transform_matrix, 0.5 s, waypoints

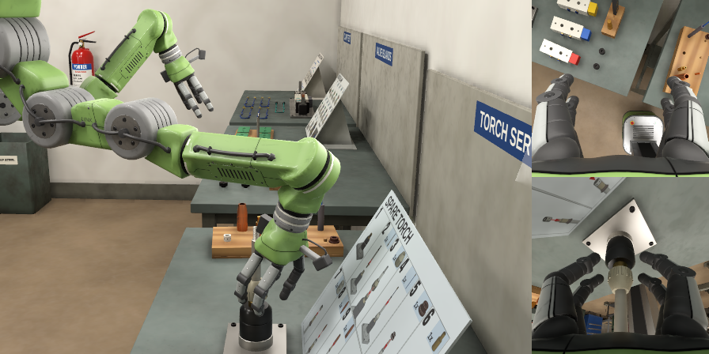R 478 -524 890, -19 26 -94, -81 -58 0, 55, tips 18 -35 146, 18 35 147, -18 35 147, -18 -35 146. L 535 273 1096, 46 0 -89, 0 -100 0, 126, tips 18 74 147, 18 -74 147, -18 -74 147, -18 74 147. Base. Camera 177 -1447 1363, 30 92 -26, 95 -31 1
right matrix: 0.551 -0.812 -0.193 0.478 -0.767 -0.584 0.265 -0.524 -0.328 0.002 -0.945 0.890; gripper: 0.055; thumb: 0.018 -0.035 0.146; index: 0.018 0.035 0.147; middle: -0.018 0.035 0.147; ring: -0.018 -0.035 0.146
left matrix: 0.888 -0.004 0.460 0.535 -0.005 -1.000 0.001 0.273 0.460 -0.003 -0.888 1.096; gripper: 0.126; thumb: 0.018 0.074 0.147; index: 0.018 -0.074 0.147; middle: -0.018 -0.074 0.147; ring: -0.018 0.074 0.147
base: 0.000 0.000 0.000

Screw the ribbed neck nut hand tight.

right matrix: 0.901 -0.306 -0.309 0.486 -0.290 -0.952 0.098 -0.514 -0.324 0.001 -0.946 0.890; thumb: 0.018 -0.036 0.146; index: 0.018 0.036 0.147; middle: -0.018 0.036 0.147
left matrix: 0.888 -0.004 0.460 0.535 -0.005 -1.000 0.000 0.272 0.460 -0.002 -0.888 1.096
